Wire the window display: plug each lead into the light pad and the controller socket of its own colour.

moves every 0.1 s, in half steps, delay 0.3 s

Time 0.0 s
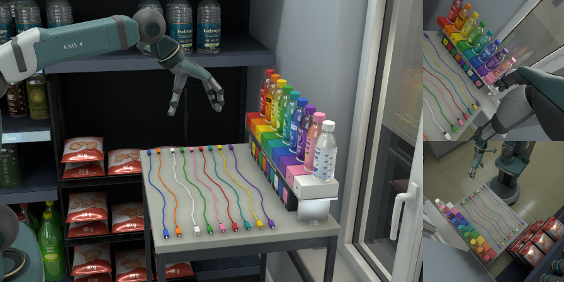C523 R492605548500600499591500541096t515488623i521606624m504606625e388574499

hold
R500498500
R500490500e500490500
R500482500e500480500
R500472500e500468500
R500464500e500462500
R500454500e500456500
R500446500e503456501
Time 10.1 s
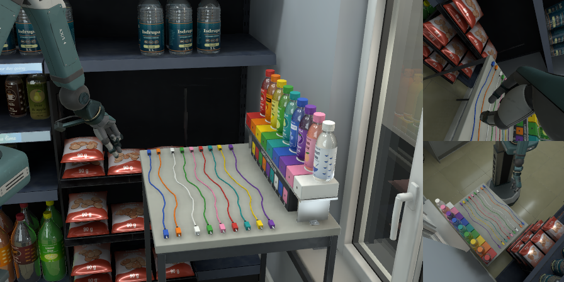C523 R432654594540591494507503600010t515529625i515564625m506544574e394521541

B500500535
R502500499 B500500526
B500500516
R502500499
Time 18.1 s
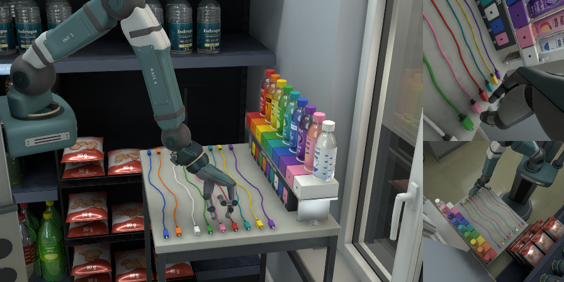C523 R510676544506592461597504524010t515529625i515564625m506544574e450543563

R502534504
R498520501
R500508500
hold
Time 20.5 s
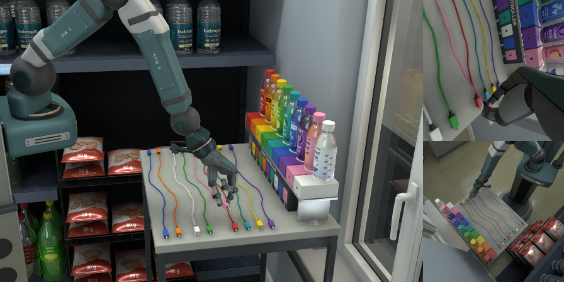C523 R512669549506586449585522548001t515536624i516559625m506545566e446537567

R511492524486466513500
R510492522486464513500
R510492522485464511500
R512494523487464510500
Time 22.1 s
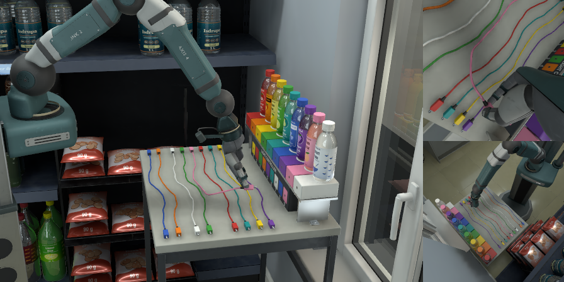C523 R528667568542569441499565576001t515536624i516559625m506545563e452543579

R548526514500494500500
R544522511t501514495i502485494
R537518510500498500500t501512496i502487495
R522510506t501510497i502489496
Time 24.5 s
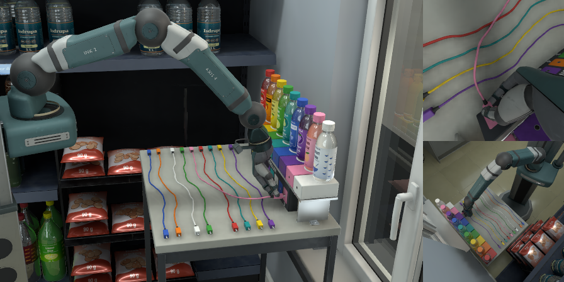C523 R549677575550568447483568572000t517537624i516559625m507545563e464563582

R513498501
R518498501
R521498502
R522498501
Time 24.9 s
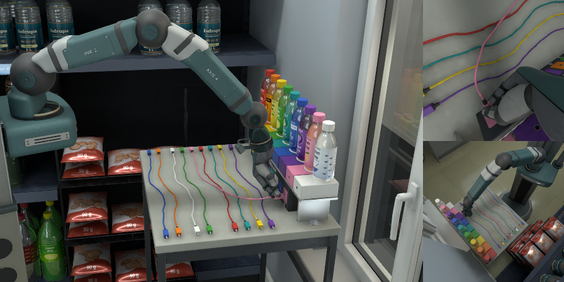C523 R549677575551568448480568570000t517537624i517558625m507545563e464564582

R520498500
R520498500
Rt501530485i505470484
hold
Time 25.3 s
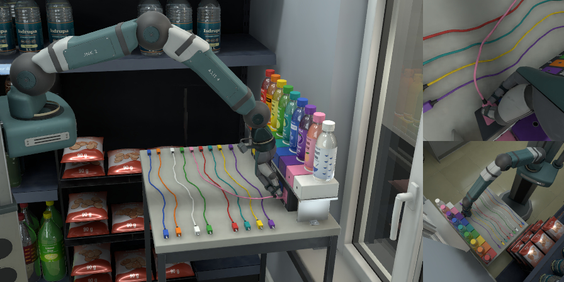C523 R551677575551569448479568570000t518538624i517559625m507545562e464565582

hold
R506500499t500518492i503480492
R497502499t500503499i501496499
R497502499t500498500i500501500
R496498500500500500500t500496500i499503500
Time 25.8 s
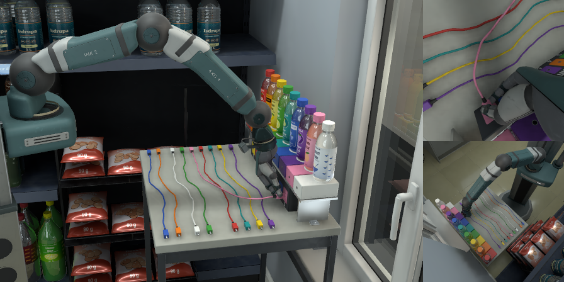C523 R551677576551569448479568570000t520539623i517559625m507545562e465566582

R484486509t499496500i499504500
R469472514502500499500t500497500
R450464505503510497500t499496500i499501500m500499502
R435464487506520493500t497497501m500499507
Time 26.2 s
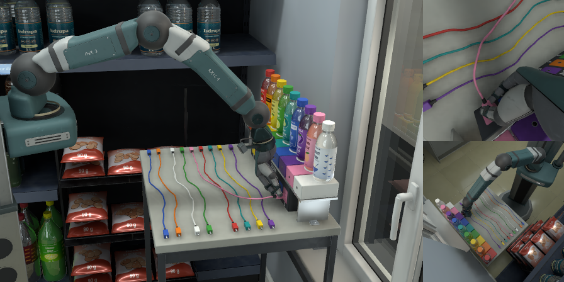C523 R551677576552568448480569570003t520536624i517562626m507545562e464564583

R431472472509530490500t497497501i499500500m500498508
R431480463510536489500m500499508
R432488460512538488500t498499500
R436492463512538488500
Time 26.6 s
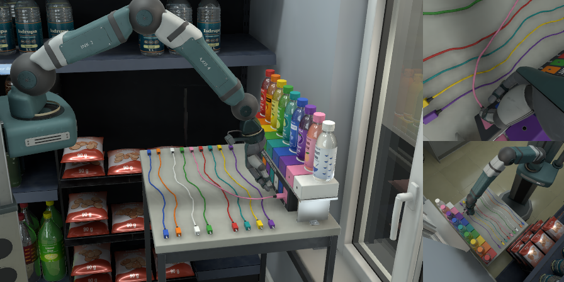C523 R542671576550568447486567573008t519531624i516564625m507544564e459553583

R437496462512538488500m500500502
R438496464512536488500
R440498463512536488500m500500502
R441498465514536487500
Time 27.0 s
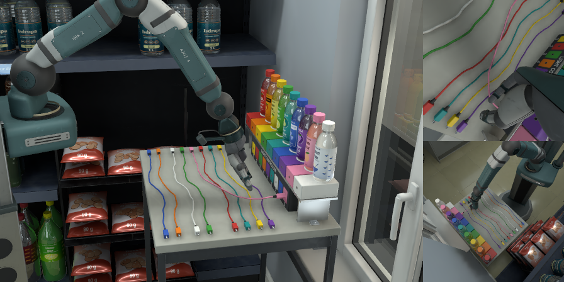C523 R527668568542568440512561578009t516530625i515564625m507543572e452543579

R442500462514538487500
R443498464514536487500
R443500464514536487500
R444500463513536485500
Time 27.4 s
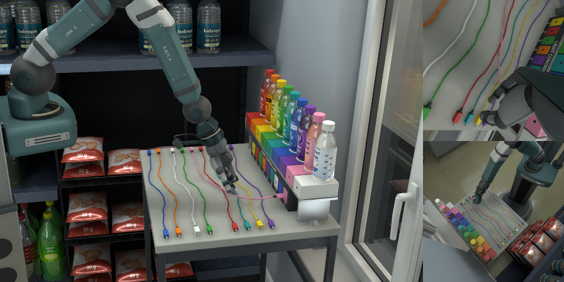C523 R515667561532571437537552577009t515529624i515564625m507543574e447537575

R444502463513536485500
R444500463513536485500
R445500465513536485500
R444504463513536485500
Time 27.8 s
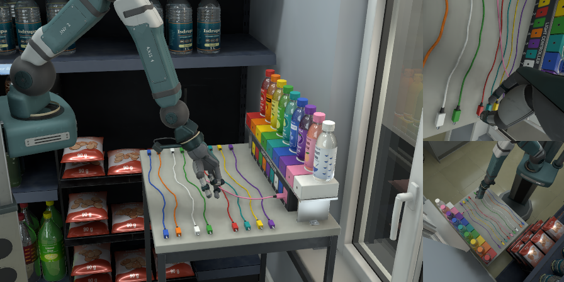C523 R503667554523575437561539569009t515529624i515564625m507543574e443533571

R448506466513534485500
R451506467512532488500
R454508470512530488500
R454514470511530486500
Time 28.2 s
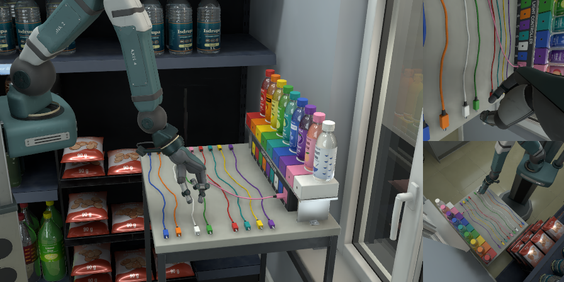C523 R491668548515579440580526554009t515529624i515564625m507543574e440532566

R455524472510528487500
R457532471510528487500
R465530476509522490500
R473524483506516493500
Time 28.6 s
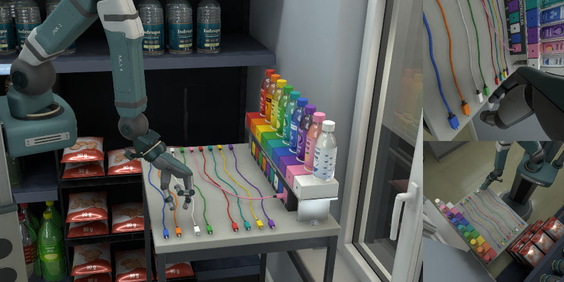C523 R481670542510583445592513537009t515529624i515564625m507543574e440533561

R484514489503508497500
hold
hold
R500500500500500500500
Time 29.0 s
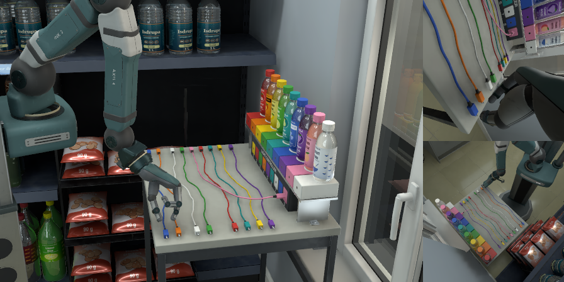C523 R474675538508585449597504522009t515529624i515564625m507543574e444539555

R502502499
R502518499
R504534500
R503540501
R502534499
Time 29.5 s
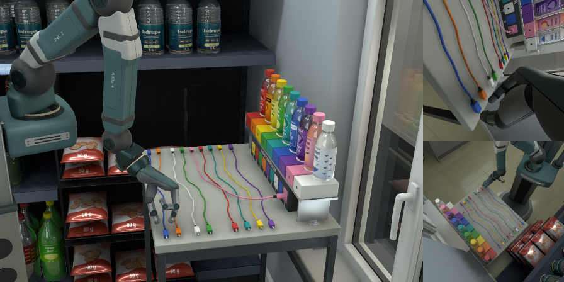C523 R473676537508586449598504520009t515529624i515564625m507543574e445540554

R500520500
hold
hold
R500502500t500505500i500495500
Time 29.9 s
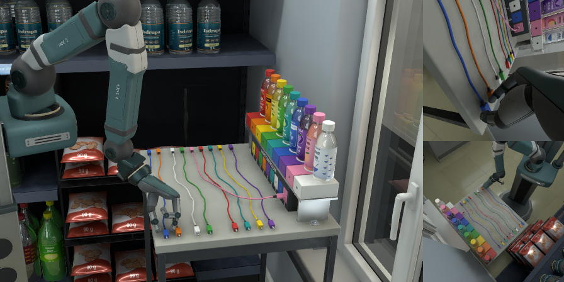C523 R474683537508586449598504520009t515529624i515564625m507543574e449547552

hold
Rt500505500i501495500
Rt500505500i501494500
Rt500505500i501494500
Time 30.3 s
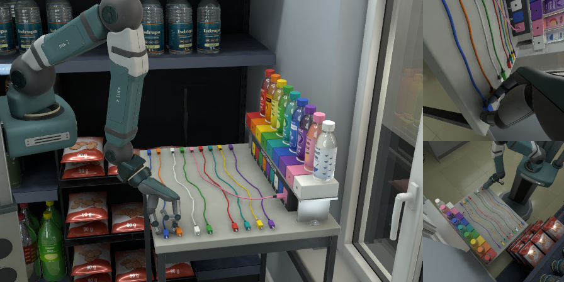C523 R474684537508586449598503521009t515529624i515564625m507543574e450548551

Rt500503499i501495499
Rt501510496i502489495m500500498
Rt501517493i503482492m500500497
R500498500498498501500t502519492i504480491
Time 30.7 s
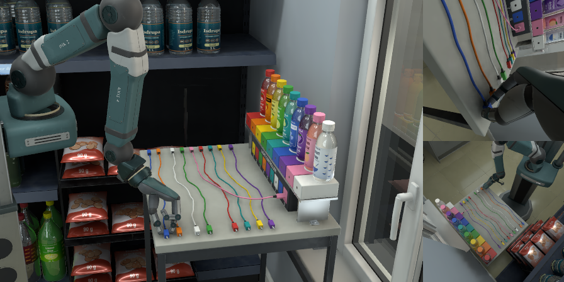C523 R474684537508586449598503521002t515535625i515560627m507543574e450548552

R503478501495494504500t502516494i503484494m500500497
R509454500492488508500t501513496i502486495m500500497
R513434505488480512500t501507498i499491497m500500497
R516426511485474515500m500500497
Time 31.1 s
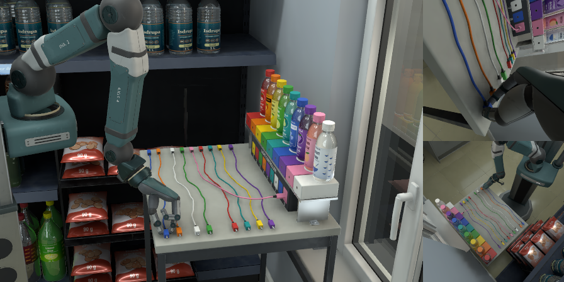C523 R474684537508585449598504521000t515536624i516558625m507543572e450548552

R517436519485470515500m500500497
R517452523485468515500m500500497
R517464528485466515500
R517468529484466514500m500500497
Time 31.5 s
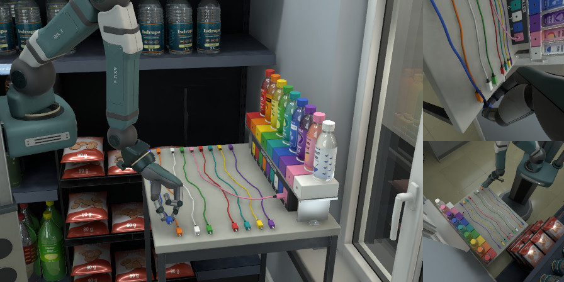C523 R476672538509582443594513533001t515535624i516559625m507543569e441535557

R516474532486466513500
R515476533486466513500
R515478535486466513500m500501498
R515480535486466513500
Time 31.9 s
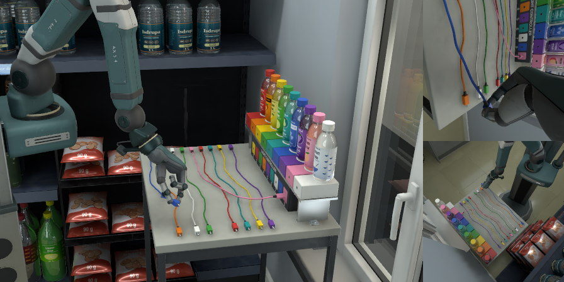C523 R479664542513577438583525549001t515535624i516559625m507543566e434527564

R515480535486466513500
R517482534485466511500
R520482535487466510500
R520486535487466510500t502509497
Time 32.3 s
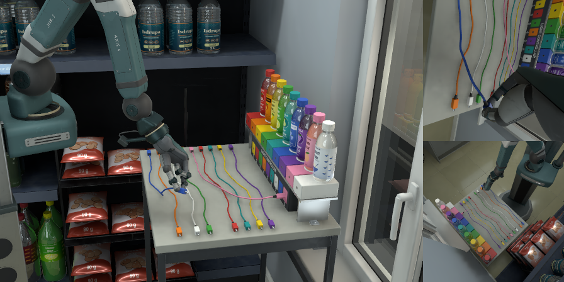C523 R483659549524571434564540566001t515535624i516559625m507544563e430523570

R525488537487464510500
R532492538487464510500
R539500539487464510500t501509497
R548506540489464509500t501511497i502488496
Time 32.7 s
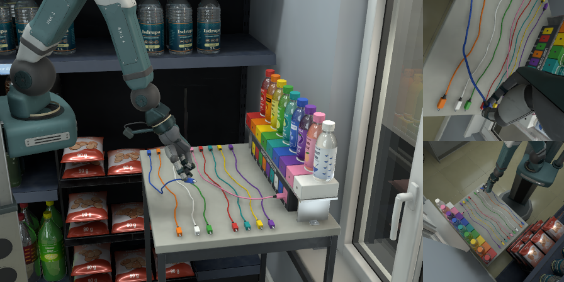C523 R487655556534567434543551574001t515535624i516559625m507544563e428521574

R561516543488464507500t501513496i502486495
R573524546490466507500t501515495i503485494
R585536548490468507500t501517494i503483493
R591544547492472506500t502519493i504481492
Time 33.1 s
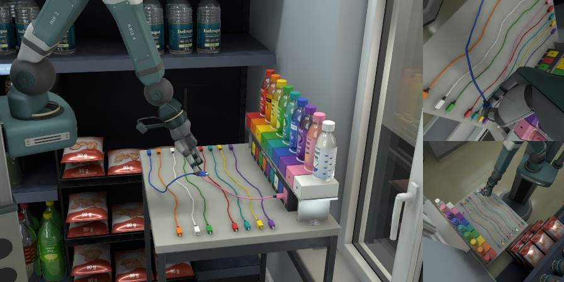C523 R494654563545564437523560577001t516535624i516559625m507544563e430523577

R590548545493476503500i503482493
R587546543495478502500
R574538535495482502500i501481492
R563532529496486502500
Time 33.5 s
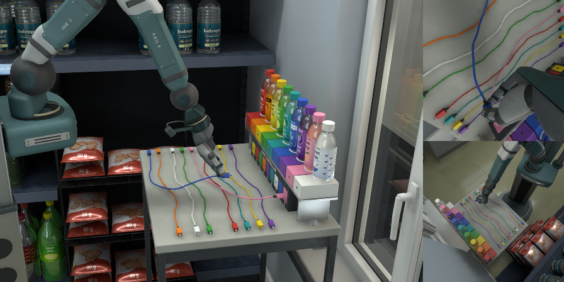C523 R512661573556562445500567574000t516536624i517558625m507544563e442532581

R552526523498490501500
R547524518498492501500
R547524517t502515495i500484494m500501500
R546524515t502509497i500490496
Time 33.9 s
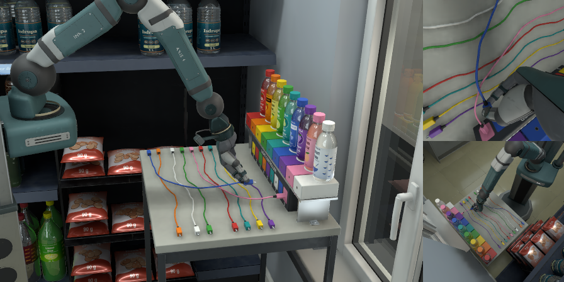C523 R528670580562561450489570571000t516536624i518558625m507544562e452543585

R542522512500498500500t502508498i500492497
R536518508
R522512506t501508498
hold
